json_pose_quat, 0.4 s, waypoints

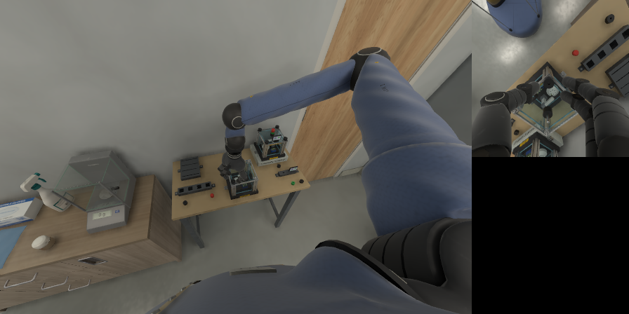R 579 -122 195, 5 4 -100, 72 69 7, 40, tips 0 -31 176, 15 31 177, -15 31 178. Base. Head -14 48. Camera 133 -27 861, 65 -16 -75, -25 -97 0
{"arm": {"position": [0.579, -0.122, 0.195], "rotation": [0.014, 0.393, 0.919, 0.029], "gripper": 0.040, "thumb": [0.000, -0.031, 0.176], "index": [0.015, 0.031, 0.177], "middle": [-0.015, 0.031, 0.178]}, "base": [0.000, 0.000, 0.000], "head": [-0.250, 0.838]}

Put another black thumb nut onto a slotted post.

{"arm": {"position": [0.586, -0.036, 0.189], "rotation": [0.007, 0.149, 0.988, 0.029], "thumb": [0.000, -0.032, 0.176], "index": [0.015, 0.031, 0.178], "middle": [-0.015, 0.032, 0.178]}, "head": [-0.249, 0.838]}
